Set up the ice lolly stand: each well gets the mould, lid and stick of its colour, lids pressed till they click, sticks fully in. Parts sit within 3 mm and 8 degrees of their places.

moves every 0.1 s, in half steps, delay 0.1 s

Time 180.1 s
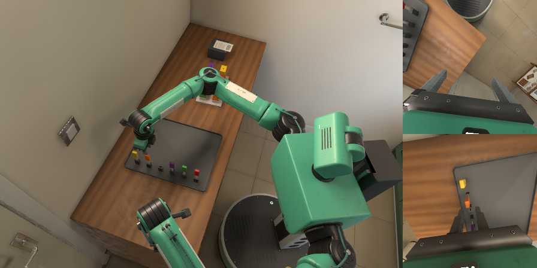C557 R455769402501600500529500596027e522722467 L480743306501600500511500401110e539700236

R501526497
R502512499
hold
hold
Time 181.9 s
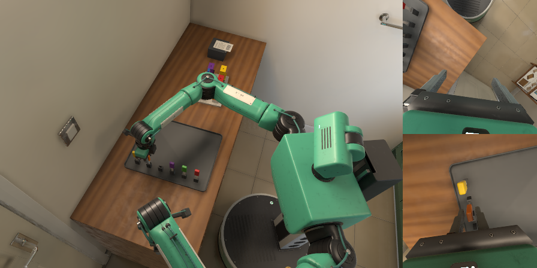C557 R455785401500600500531500595027e521729466 L479743306501600500511500401110e539700236

R502498499
R502496499500500500473
hold
R502498499
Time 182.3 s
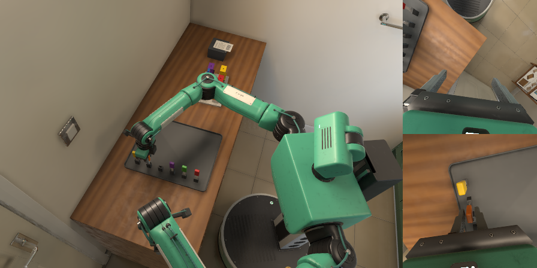C557 R455785401500600500531500595013e521730466 L480743306501600500511500401110e539700236

hold
R502496499
R502484499
R502468499
R502450499
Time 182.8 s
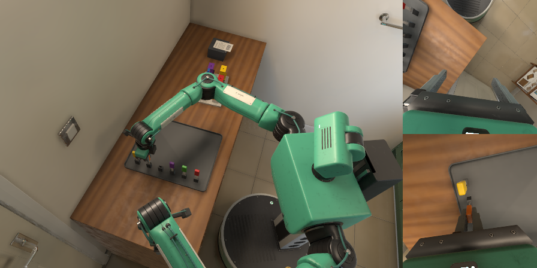C557 R455784401500600500531500595011e521729466 L480743306501600500511500401110e539700236

R504440498e496470493
R504456498
hold
hold
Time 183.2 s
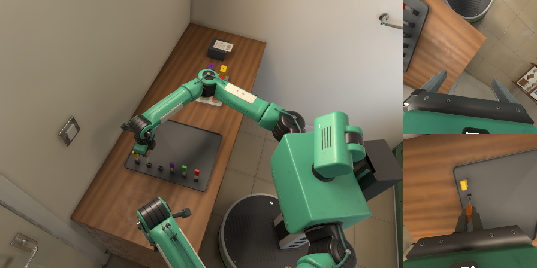C557 R455774401500600500531500595011e521724466 L480743306501600500511500401110e539700236

hold
R503498501
hold
R502484499
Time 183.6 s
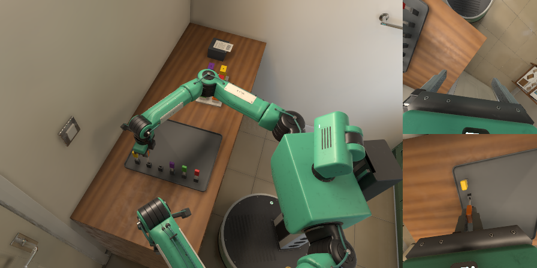C557 R455774401500600500531500595011e521724466 L479743306501600500511500401110e539700235

R502464499
R503438501
R505416502
R513412513500496500500
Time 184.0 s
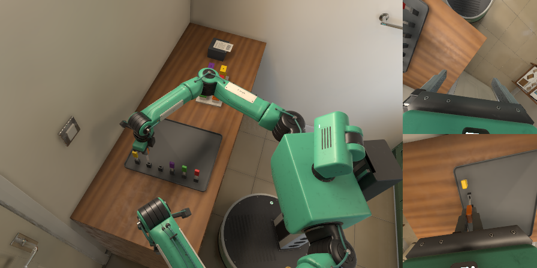C557 R455767402500600500531500595011e521722466 L479743306501600500511500401110e539700235

R527426531502486499500
R543452554502476499500
R558476574500468500500
R565490584500466500500
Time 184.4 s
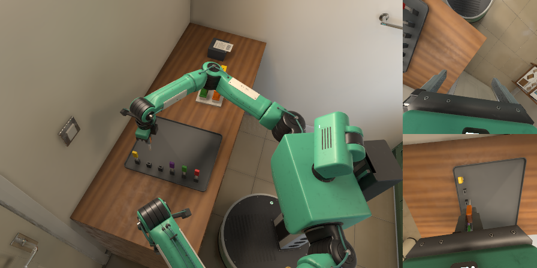C557 R460752408500600501521500598011e525716471 L480743306501600500511500401110e539700235

R568494586499464498500
R567494585499464498500
R567494583500464500500
R567494583502464499500
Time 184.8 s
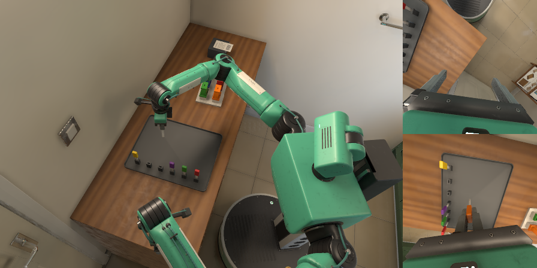C557 R474751426499600500495500600011e540718487 L480743307501600500511500401110e539700235

R567494585501464497500
R567494585499464498500
R567494585500464500500
R569494584502464499500
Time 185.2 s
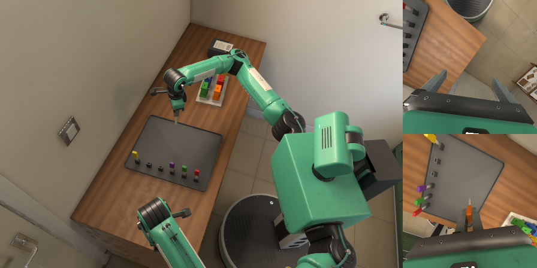C557 R488750444500600500469500595011e557721500 L480743306501600500511500401110e539700236

R568492582502464499500
R567492583499464498500
R567494585499462498500
R567494583500462500500
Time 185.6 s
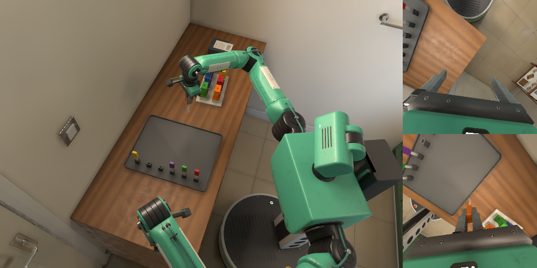C557 R502749462500600500445500583011e577725508 L480743306501600500511500401110e539700236

R567494583502464499500
R567494583502464499500
R567492583502464499500e580520507
R567492585500464500500e573524503 Le496506504
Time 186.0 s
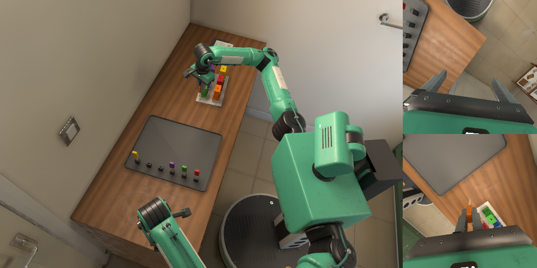C557 R516749480500600500424500565011e596728512 L480743307501600500511500401110e539700236

R565494584500464500500
R564494582500464500500
R565496579502466499500e567500495
R557500568502470499500e564486494
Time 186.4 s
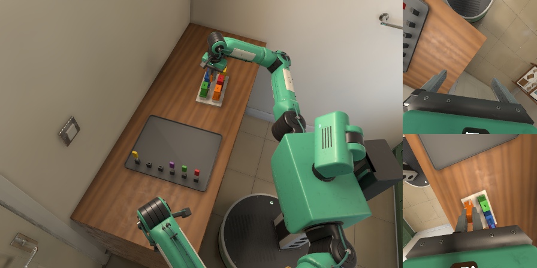C557 R530748499500600499409500542011e613733512 L480743307501600500511500401110e539701236

R544510552502476499500e553480494
R531522534500484500500e539482494
R514530515500492500500e531480491
R506528504e520476495
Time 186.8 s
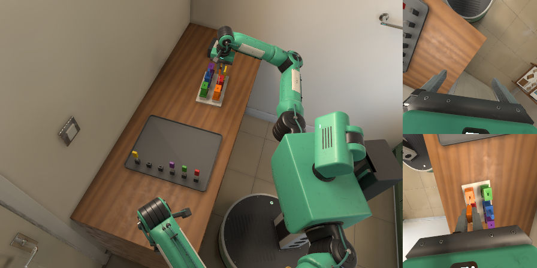C557 R540750510500600500403500526011e626730510 L480743306501600500511500401110e539701236

R502516499e508484498
R502504499e502490499
R502500499
hold
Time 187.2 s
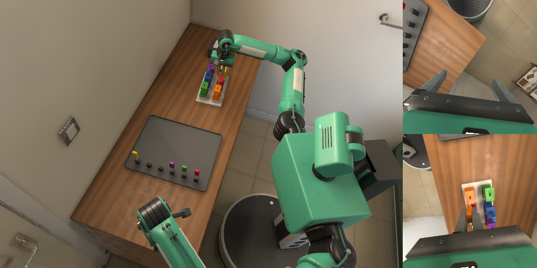C557 R540755511500600500403500524011e629726510 L479743306501600500511500401110e539701236

hold
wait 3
R502496495
hold
hold
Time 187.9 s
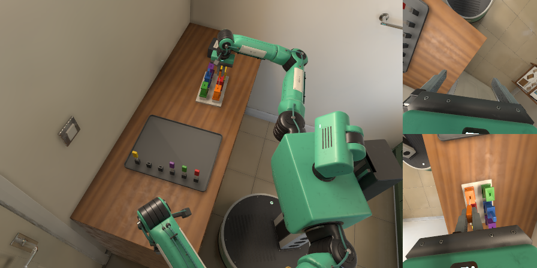C557 R540755511500600500403500524011e629726510 L480743307501600500511500401110e539701236

hold
R504508498
R503518496e508490498
R503516496e508486498
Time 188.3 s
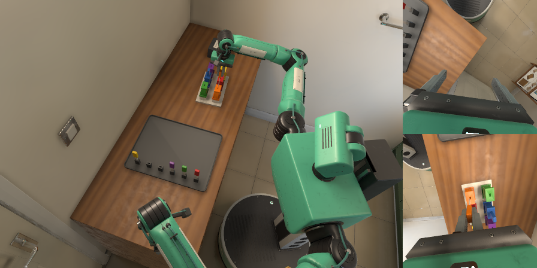C557 R540755511500600500403500524011e629726510 L480743306501600500511500401110e539701236

R502506499e502486499
R502502499e502488499
Re500496500
hold
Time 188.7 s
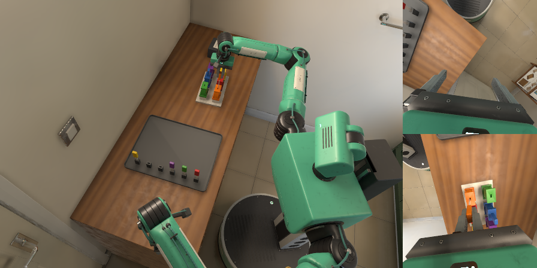C557 R540758511500600500403500524011e631723509 L480743306501600500511500401110e539701236

hold
hold
R502500499499500503500
R500504500497500504500
R500512500
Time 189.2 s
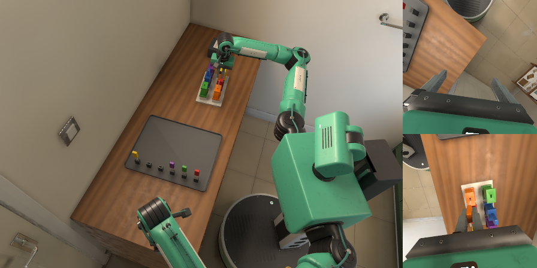C557 R540758511500600500403500524011e631723509 L480743307501600500511500401110e539701236

R502522499
R504538498
R504552498
R504556498
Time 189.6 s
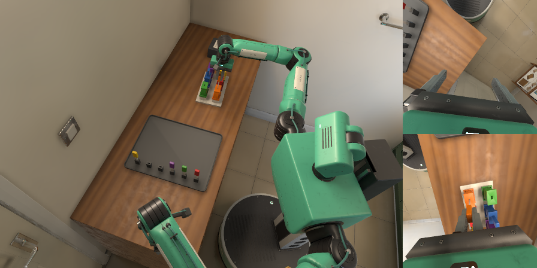C557 R540764511499600499403499524011e632723509 L480743307501600500511500401110e539701236

R503552496e500504500
R501540497
R501528497
R504514498
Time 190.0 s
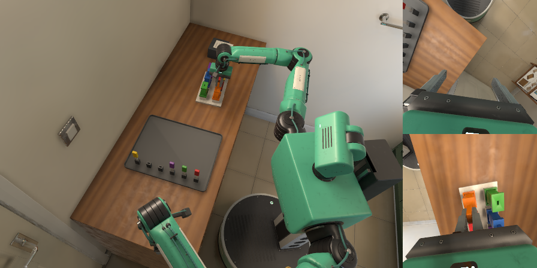C557 R540775511499600499403499524011e633723508 L480743307501600500511500401110e539701236

hold
hold
R501504497
R501504497500500500513
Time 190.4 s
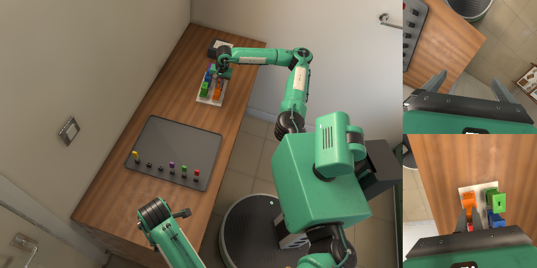C557 R540776511498600500403498524011e634723508 L480743306501600500511500401110e539701236

hold
hold
hold
R504492498
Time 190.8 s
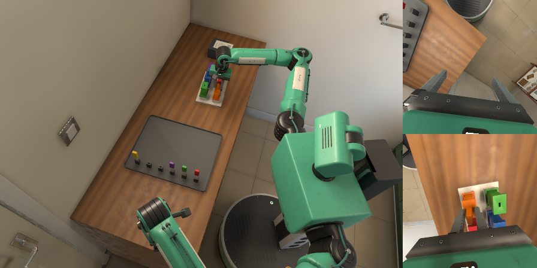C557 R540777511499600500403499524024e634723508 L479743307501600500511500401110e539701236

R502472499
R501450497
R500426491
R500416482500502500500e480508505
